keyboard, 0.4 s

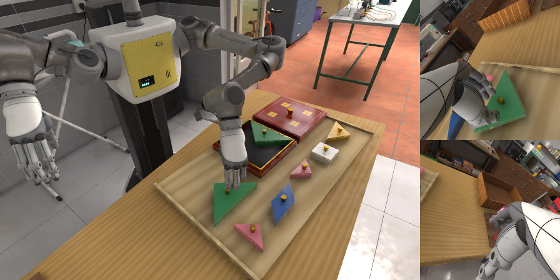R -387 368 408, 0 100 0, 36 0 -93, 104, tips 9 -10 133, 25 112 135, 6 113 135, -11 113 131. L 30 525 467, 0 100 2, -14 -2 99, 31, tips 15 -27 134, 25 -74 135, 7 -74 135, -11 -43 71. Camera 609, -3 63 78, 100 5 0

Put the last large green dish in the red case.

L> a5 f5 s8 q2
